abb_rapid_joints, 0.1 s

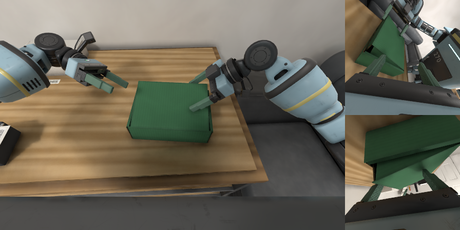R joints 83 34 -50 98 91 -74 -37, 529 -70 921, 2 71 -70, -100 5 2, 103. L joints 99 45 -73 74 147 -85 129, 519 167 970, -37 -87 -32, -80 13 59, 88. Torso joints 393. Base. Head 0 55. Camera 190 0 1285, 57 0 -82, 0 -100 0
T_ROB_R: MoveAbsJ [82.8,34.4,-49.9,98.3,91.1,-74.2,-36.8], vmax, fine, tool0;
T_ROB_R: g_MoveTo 102.9;
T_ROB_L: MoveAbsJ [98.8,44.6,-73.3,74.4,147.5,-85.4,129.2], vmax, fine, tool0;
T_ROB_L: g_MoveTo 87.8;
Set_torso [392.7];
Set_base [0.0,0.0,0.0];
Set_head [0.0,55.0];

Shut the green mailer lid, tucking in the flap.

T_ROB_R: MoveAbsJ [84.1,31.7,-50.3,91.1,90.5,-74.3,-41.8], vmax, fine, tool0;
T_ROB_R: g_MoveTo 102.3;
T_ROB_L: MoveAbsJ [98.8,44.7,-73.2,74.5,147.5,-85.4,129.3], vmax, fine, tool0;
Set_base [0.1,0.0,0.0];
Set_head [-0.2,55.0];
